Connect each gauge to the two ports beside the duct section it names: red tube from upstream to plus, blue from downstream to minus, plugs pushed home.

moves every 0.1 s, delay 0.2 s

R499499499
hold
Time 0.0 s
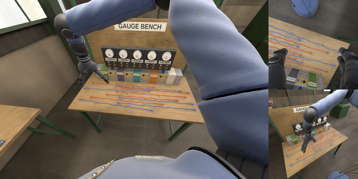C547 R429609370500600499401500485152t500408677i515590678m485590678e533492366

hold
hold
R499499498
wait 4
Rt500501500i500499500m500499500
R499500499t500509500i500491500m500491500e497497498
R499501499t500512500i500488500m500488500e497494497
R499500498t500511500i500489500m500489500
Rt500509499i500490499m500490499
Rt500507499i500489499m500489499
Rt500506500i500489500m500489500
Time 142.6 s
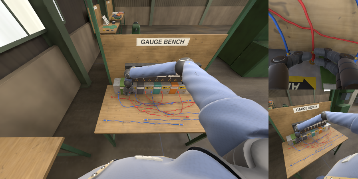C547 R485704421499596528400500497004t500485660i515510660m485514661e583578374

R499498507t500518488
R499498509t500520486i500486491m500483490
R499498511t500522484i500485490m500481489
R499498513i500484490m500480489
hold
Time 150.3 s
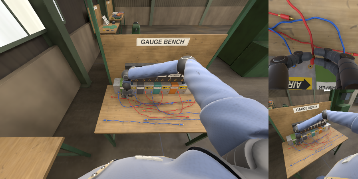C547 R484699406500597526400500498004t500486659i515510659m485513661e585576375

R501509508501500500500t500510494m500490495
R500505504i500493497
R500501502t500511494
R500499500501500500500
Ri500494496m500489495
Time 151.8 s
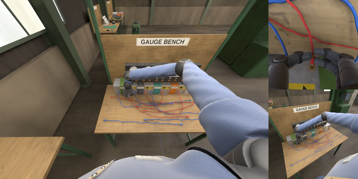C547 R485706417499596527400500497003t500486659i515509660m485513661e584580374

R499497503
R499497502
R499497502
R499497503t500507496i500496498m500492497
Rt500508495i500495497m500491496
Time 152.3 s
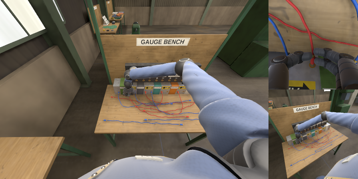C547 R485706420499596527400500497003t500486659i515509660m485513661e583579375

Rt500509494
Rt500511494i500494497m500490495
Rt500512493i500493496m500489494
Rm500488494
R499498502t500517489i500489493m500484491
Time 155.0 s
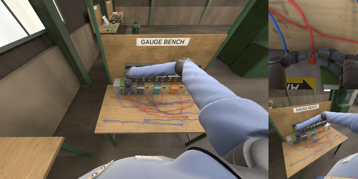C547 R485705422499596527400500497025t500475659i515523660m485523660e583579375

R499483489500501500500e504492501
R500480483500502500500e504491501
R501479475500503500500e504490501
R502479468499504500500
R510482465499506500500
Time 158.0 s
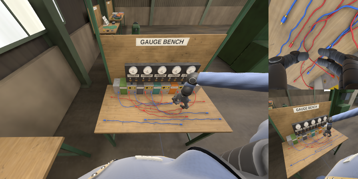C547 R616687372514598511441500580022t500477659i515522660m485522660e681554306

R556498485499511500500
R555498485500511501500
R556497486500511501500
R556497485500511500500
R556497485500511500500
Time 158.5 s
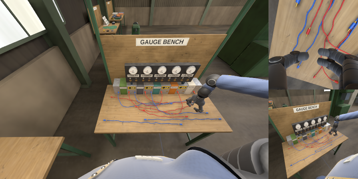C547 R646687365514599507459500591022t500477659i515522660m485522660e691553281

R556497485500511501500
R555498485500510501500
R552500485500510500500
R546504487500509500500
R540509489500508500500e500503491
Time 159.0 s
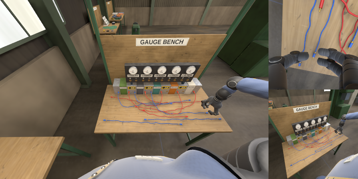C547 R677687358513599503478500598022t500477659i515522660m485522660e695551263

R533514491500506500500
R527518493500504500500
R524520493500504499500
R522521493500504499500
R521521493501503500500
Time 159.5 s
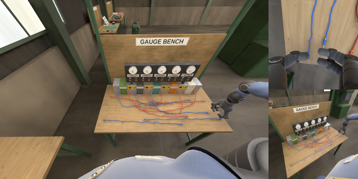C547 R698693353512599501491500600022t500477659i515522660m485522660e696551259

R521521494501503500500
R518518494
R514514495500502500500
R509508496
R505504498
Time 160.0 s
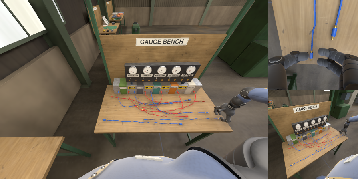C547 R711706349512599500497501600022t500477659i515522660m485522660e695552264

hold
hold
R499498498
hold
hold
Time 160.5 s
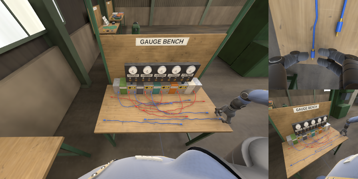C547 R713708349512599500498500600022t500477659i515522660m485522660e695553264

R498500499501501500500
R497503499
R497507499500501499500
R496510499500501499500
R497510500
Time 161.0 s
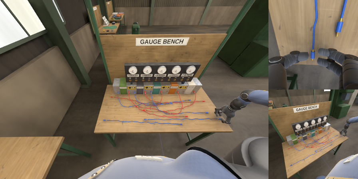C547 R713709349512599500499500600022t500477659i515522660m485522660e695553264

R499509499t500503500i500497500m500497500
R500506498t500502499i500498499m500499499
R499504499t500502500i500498500m500498500
Rt500502499i500498500m500498500e499501510
Rt500505497i500496499m500495498
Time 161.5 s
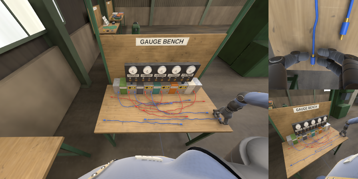C547 R712715349513599500500500600019t500479659i515520659m485521660e694554268

R499500498500500500500t500509495i500493498m500492497
R499500498t500508496
Rt500506498i500495499
Rt500506498i500495499m500495498
R499495499m500495499
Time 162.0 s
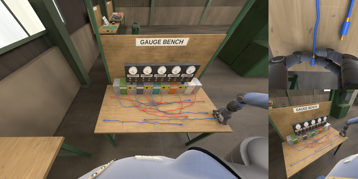C547 R712717349512599500500500600007t500485655i515514657m485515658e694555269

R499491499t500507497i500495499m500493498
R499487499t500505498i500497500m500495499
R499484499t500502500i500499501m500497500
R499483499m500496500
R499485498t500503499
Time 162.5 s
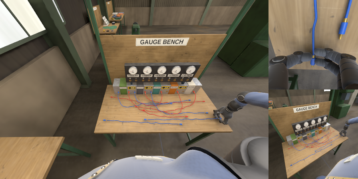C547 R712714349512599500500500600004t500486657i515511658m485515658e694554267

R499490499
Ri500498500m500496499
Rt500504498
hold
Rt500505498i500498499
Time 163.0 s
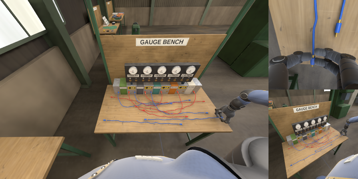C547 R712708349513599500500500600005t500485658i515512659m485514660e695553264

hold
R499496499m500495498
R499493499500499500500i500497499
R498488500500497500500
R496482501500495500500
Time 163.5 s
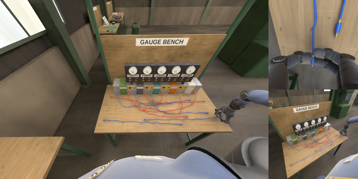C547 R712708349513599500500500600004t500486658i515511659m485514660e695552264

R493475503500491499500
R490470506500487499500
R486467510500482499500
R482466512500478499500t500506497m500494498
R480466513500476498500t500507496i500496498m500493497
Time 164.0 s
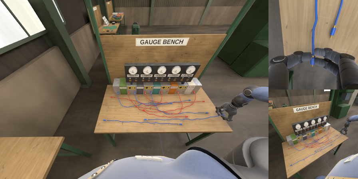C547 R710698351513599502486500599004t500486659i515511659m485514660e696550258

R480466514500475498500t500508495i500495497m500492497
R479467515501475499500t500509495i500494497m500491496
R478469517501475499500t500511494i500493497m500490496
R476476520501476499500i500493496m500490495
R473484524501477499500t500511493
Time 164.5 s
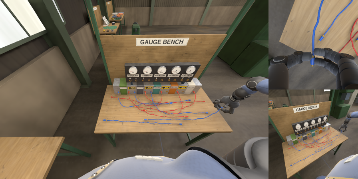C547 R699679360513599510441499580003t500486659i515510659m485514660e696548252

R469495528500479499500t500511493m500489495
R466503533500481499500
R463510536501482499500t500510494i500494497m500490496
R462513537502482499500t500507496i500497498m500493497
R462515537501483500500t500506497i500498499
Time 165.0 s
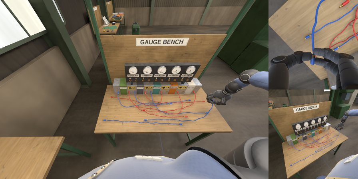C547 R683676376509598515414500550002t500486659i515509659m485514660e695550266

R463516537501483500500t500507496i500497498m500492497
R466517535502484500500m500493497
R471517532502486500500e488501541
R476518528501489500500t500509494i500495497m500492496e486497541
R479521531501489499500t500510494m500491496
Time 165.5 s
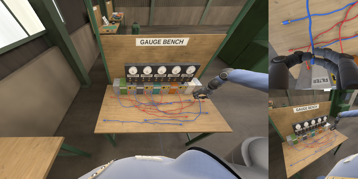C547 R665685394505598519403500523003t500486659i515509659m485514661e691555282

R482524529501491499500t500509495m500492496
R488523522501494500500t500510494i500495497m500491496
R491521519501495500500t500511493i500494496m500490495
R491519516501495500500t500512493i500493496m500489495
R492515514501496500500
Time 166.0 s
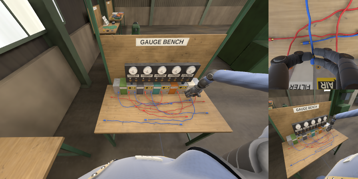C547 R655698409501598520400500506002t500486659i515509659m485514661e682558303

R494512511501497500500
R495506507501498500500t500510493i500494497
R497502503t500507495i500497498m500492496
R498500500t500506496i500498499m500493497
hold
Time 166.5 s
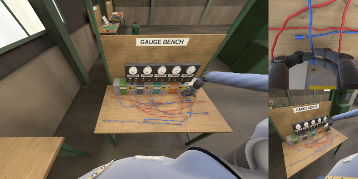C547 R652706416500598521400500500002t500487659i515509659m485514661e678561309

hold
hold
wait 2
R499497499
hold
hold
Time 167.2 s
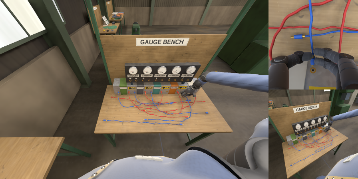C547 R652706416500598521400500500002t500487659i515509660m485514661e678561310

hold
hold
hold
hold
hold
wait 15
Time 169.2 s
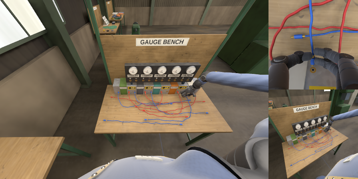C547 R652706416500598521400500500002t500487659i515509660m485514661e678561310

hold
R499498502500499500500
R498497505500498500500
R498497506500498500500
R499498506
R499498505500499499500
R499498505
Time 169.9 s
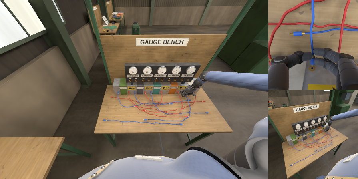C547 R652706419499598521400500497002t500487659i515510660m485514661e677561311

R499497505e494500510
R498498504
R498497503
R499497501
R499497502t500507496i500496498m500493497
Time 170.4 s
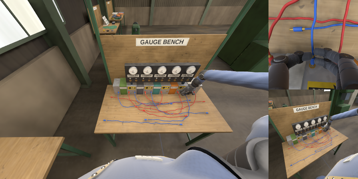C547 R651706422500598521400501496002t500487659i515510660m485513661e675561315

R498498502t500508495i500495497m500492496
R498498502t500509494i500494497m500491496
Rt500510493i500493496m500490495
Rt500511493i500493496m500489495
Rt500512493i500493496
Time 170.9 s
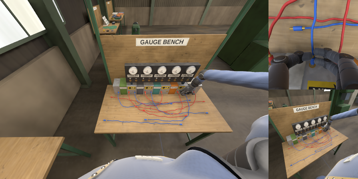C547 R651706422500598521400501497002t500487659i515509660m485513661e675561315

hold
Rt500514491i500491495m500487494
R498497503t500520486i500486491m500482490
R498497505t500521485i500485491m500481489
R498498506i500486491m500480489
R497498506t500521485i500486491
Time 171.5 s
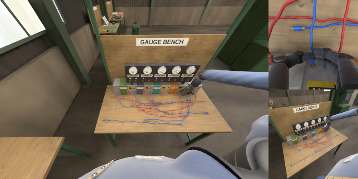C547 R651706423500598521400501497001t500487659i515508659m485514661e675561316

R497497507
R498498508
R498498510
R498497511
hold
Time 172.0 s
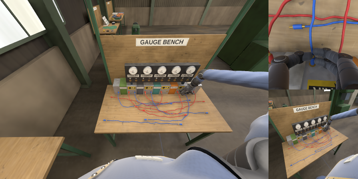C547 R651706424500598521400501497001t500487659i515507659m485514660e674562317

hold
hold
R498497504
R498497502
R499498500t500514489i500493494m500486492
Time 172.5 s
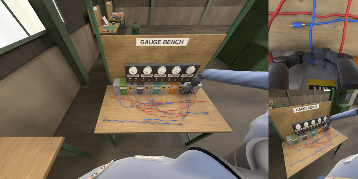C547 R651706425500598521400501497000t500487659i515507659m485514661e673562318

R499498499t500500497i500505499m500498497
R499498499t500490501i500513501m500507500
Rt500489501i500514501m500509500
R499496499t500489502i500513501m500510501
R499496498t500495499i500505500m500504500
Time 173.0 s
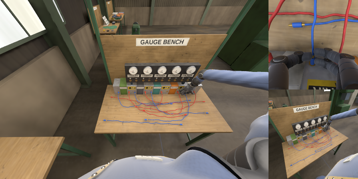C547 R652706424500598521400501497010t500483659i515515659m485516659e674562317

R499495498t500499499i500501500
R499494498t500501499
R499491497
R499487494t500501500
R499482489500501500500
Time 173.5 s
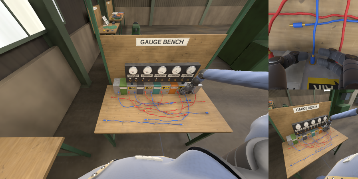C547 R651705424500598521400501496024t500476659i515522660m485522660e674561316

R500479482500502500500
R499478473500504500500
R498478465499506501500
R495481461499510501500e514493473
R492485460499514500500e511492478
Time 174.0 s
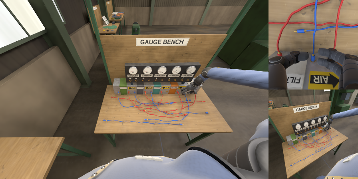C547 R652696417501598521400501500023t500477658i515522660m485522660e680558307

R486489462498519500500e508497483
R482493464498523501500e505499489
R480496465498526501500
R479497465498527501500
R479497465498528501500
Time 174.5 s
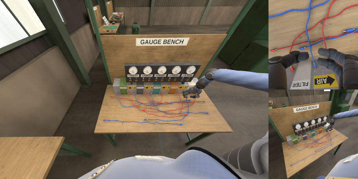C547 R646689395507598518406500534023t500477658i515522660m485522660e687554294

R479497465498528501500
R478496466498528502500
R478496466499528502500
R479497465499527502500
R479498465498527502500
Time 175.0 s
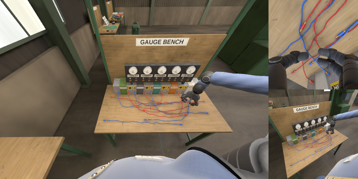C547 R636688378512599512432500573023t500477658i515522660m485522660e687555293

R479498466498527502500
R480499467499526502500
R481503469499522501500e500500502
R483509471499517501500e499501503
R484514475499511501500
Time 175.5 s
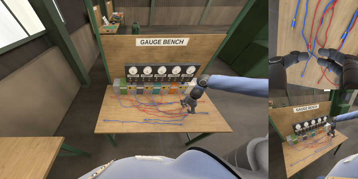C547 R625687360513599504476499597023t500477658i515522660m485522660e687556292

R486519476499507501500
R486521478500505501500
R486523478500504501500
R487523478500503500500
R488521479500503500500
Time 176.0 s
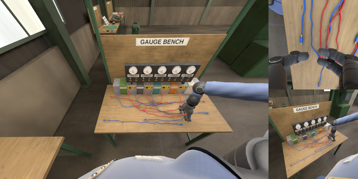C547 R618696346513599500497500600022t500477658i515522660m485522660e686558295

R489518482500503501500
R491514485500502501500
R494509490501502500500
R497504493
R498501497
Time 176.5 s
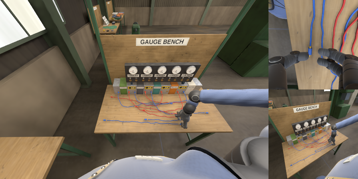C547 R612707337512599500502500600022t500477658i515522660m485522660e684563298

hold
hold
R499498499
hold
R498500499502501500500
R497502498504501500500
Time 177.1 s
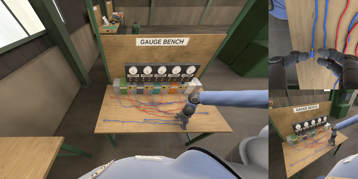C547 R611709335513599500503500600022t500477658i515522660m485522660e684564299

R496506497506501500500
R496509497507502500500
R497510498505502500500
R499509499t500504500i500496500m500496500e500500500
R499508499t500502499i500498499m500498499
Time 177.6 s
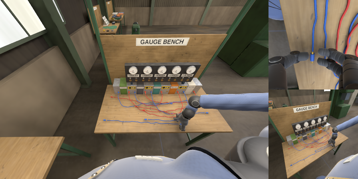C547 R610712335513599508506491599022t500477658i515522660m485522660e685565297

R499505499t500502500i500497500m500497500
Rt500502499i500498499m500498499
R499499499t500505498i500495498m500495498
Rt500506498i500495498m500495498
Rt500508497i500494498m500493498
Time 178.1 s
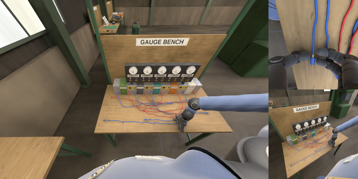C547 R610716335513599509506490599016t500480657i515519659m485519659e684566298

Rt500507497i500494498m500494498
Rt500507497i500494498m500494498
Rt500507497m500493498
R499495499t500507497i500495499
R499491499t500508496m500492497
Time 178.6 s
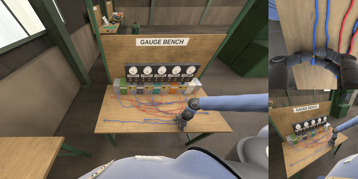C547 R610716335513599509506490599005t500486656i515512657m485515658e684566298

R499487499i500494499m500491497
R499484499t500509496i500494498
R499484499
R499486499t500510495i500494497m500490496
R499492499t500509495i500495498m500491497
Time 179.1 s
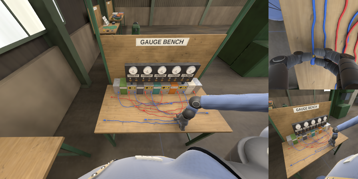C547 R610711335512599509506490599004t500486658i515510658m485514660e685565296

Rt500506497i500497499m500493498
Rt500505497i500498499m500494498
Rt500505497i500498499
R499498498
R499496498
